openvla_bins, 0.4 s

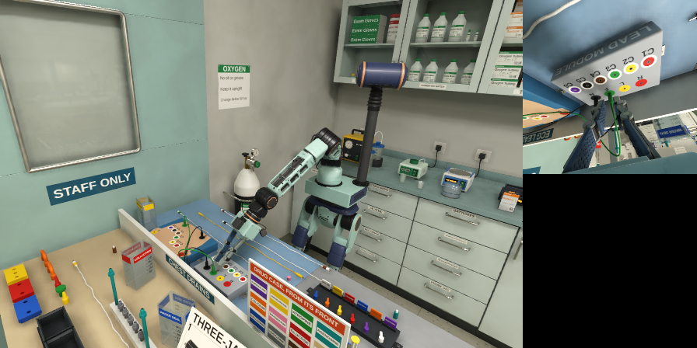R -149 315 1061, -60 80 -4, 55 38 -74, 19. Base. Camera 1621, 3 -93 -36

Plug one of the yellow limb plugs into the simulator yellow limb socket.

141 78 115 128 128 128 35 128 128 128
